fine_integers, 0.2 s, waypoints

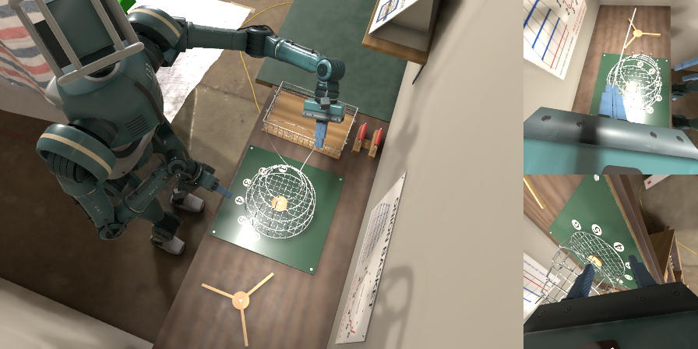R 358 -57 106, 62 10 -78, -76 31 -57, 62. L 609 107 319, 17 -66 -73, -97 2 -24, 0. Base. Camera 619 -480 1297, -12 40 -91, 94 35 3
35781,-5688,10593,-15033,20070,-4097,6209,60883,10652,31947,17655,-19674,9257,0,0,0,0

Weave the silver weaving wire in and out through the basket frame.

35781,-3668,10282,-14717,20113,-4076,6209,61795,11832,31148,16532,-20857,9480,0,1,-8,-3
